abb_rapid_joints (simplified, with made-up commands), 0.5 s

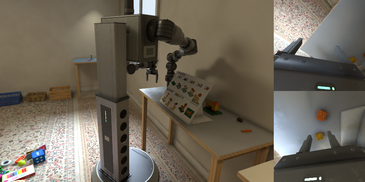R joints 75 4 -110 72 -65 -8 8, 517 -64 74, 0 0 -100, -50 -87 0, 52. L joints 30 -4 -6 73 -1 -103 8, 589 194 89, 0 0 -100, 0 -100 0, 110. Torso joints 820. Base. Camera -809 -823 551, 71 62 -32, 66 -75 1
T_ROB_R: MoveAbsJ [74.9,3.9,-110.3,71.5,-65.2,-7.7,8.4], v10, fine, tool0;
T_ROB_R: g_MoveTo 52.5;
T_ROB_L: MoveAbsJ [29.6,-3.6,-6.1,73.4,-0.6,-103.2,7.6], v10, fine, tool0;
T_ROB_L: g_MoveTo 110.0;
Set_torso [820.4];
Set_base [0.0,0.0,0.0];

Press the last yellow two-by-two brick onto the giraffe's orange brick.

T_ROB_R: MoveAbsJ [72.5,1.1,-111.8,71.7,-63.9,-9.9,6.4], v80, fine, tool0;
